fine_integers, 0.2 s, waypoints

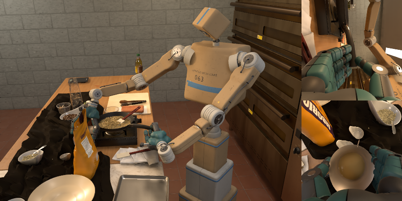R 631 -572 107, 53 12 -84, 22 -98 -1, 113, tips 0 -73 180, 43 66 183, 14 66 183, -14 66 183, -43 65 183. L 402 -185 166, -55 -83 0, -1 1 100, 9, tips 0 23 180, 43 -11 183, 14 -11 183, -14 -11 183, -43 -11 183. Camera 1466 777 953, -68 -62 -38, -67 75 -3
63084,-57162,10733,-29309,-3177,-8689,11323,0,-7347,18000,4273,6556,18322,1424,6566,18321,-1425,6550,18322,-4273,6550,18323,40222,-18459,16610,15165,-4683,-4479,856,0,2303,17953,4273,-1133,18343,1425,-1132,18343,-1424,-1139,18345,-4273,-1129,18341

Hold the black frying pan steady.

63069,-57146,10753,-29270,-3150,-8627,9871,0,-5006,18156,4273,5577,18443,1424,5583,18443,-1424,5482,18364,-4273,5482,18364,40198,-18438,16678,15143,-4683,-4497,0,0,1278,17634,4273,-520,18075,1424,-345,18044,-1424,-351,18047,-4273,-516,18074
